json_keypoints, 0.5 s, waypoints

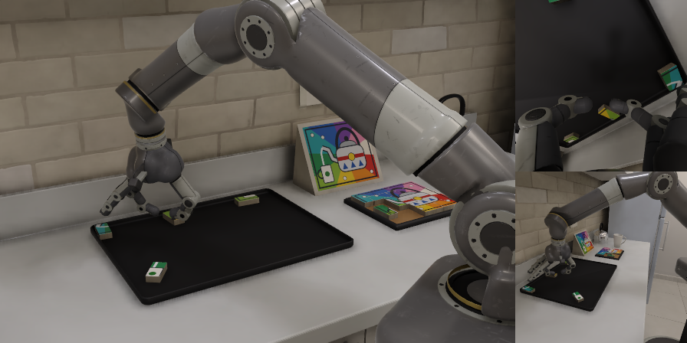R 760 -106 56, 9 -21 -97, 96 28 3, 26, tips 0 -26 158, 30 124 157, 0 24 160, -30 124 157. Base. Camera -93 733 562, 55 -76 -33, -81 -58 -1
{"arm": {"points": [749.7, -80.3, 173.2, 738.0, -112.1, 55.7, 782.5, -99.2, 56.9], "thumb": [0.0, -25.9, 157.9], "index": [30.3, 124.0, 157.2], "middle": [0.0, 23.7, 160.4], "ring": [-30.3, 124.2, 157.0]}, "base": [0.0, 0.0, 0.000]}

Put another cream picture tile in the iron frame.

{"arm": {"points": [841.0, -35.3, 158.9, 855.9, -69.7, 42.5, 883.3, -31.9, 44.2], "thumb": [0.0, -26.7, 157.9], "index": [30.3, 123.9, 157.2], "middle": [0.0, 23.5, 160.3], "ring": [-30.3, 123.8, 157.5]}, "base": [0.0, 0.0, -0.001]}
